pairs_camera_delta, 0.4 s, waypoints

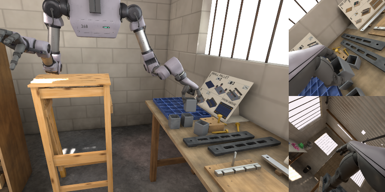R -474 -145 582, 12 79 -60, 31 -61 -73, 96, tips 15 -12 123, 26 105 124, 5 106 125, -16 106 122, -40 102 103. L 255 29 933, -1 95 31, -100 -1 -1, 50, tips 15 -15 124, 23 -80 125, 5 -80 125, -11 -40 59, -27 -38 54. Base. Camera 482, 3 -95 -31

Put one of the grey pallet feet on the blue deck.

R: position x=+0 y=+0 z=+0 rotation rx=+0.0 ry=+0.1 rz=+0.2 thumb thumb_x=+0 thumb_y=+0 thumb_z=+0 index index_x=+0 index_y=+0 index_z=+0 middle middle_x=+0 middle_y=+0 middle_z=+0 ring ring_x=+0 ring_y=+0 ring_z=+0 little little_x=+0 little_y=+0 little_z=+0 | L: position x=+63 y=+3 z=+73 rotation rx=-0.3 ry=+5.4 rz=+1.1 grip=-14 thumb thumb_x=+3 thumb_y=-33 thumb_z=-8 index index_x=-1 index_y=+17 index_z=-3 middle middle_x=+0 middle_y=+17 middle_z=-4 ring ring_x=+0 ring_y=-1 ring_z=-2 little little_x=+0 little_y=-2 little_z=-3 | base forward=+0 left=+0 turn_left=+0.0
